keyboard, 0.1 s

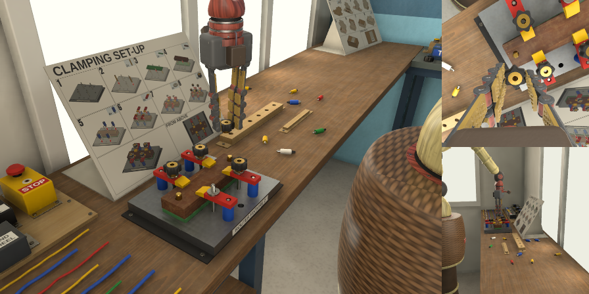R 9 311 681, 0 100 2, -87 1 -49, 31. Base. Camera 460, 0 49 87, 100 1 0

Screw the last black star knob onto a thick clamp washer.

> a4 f1 s24 q7 x10
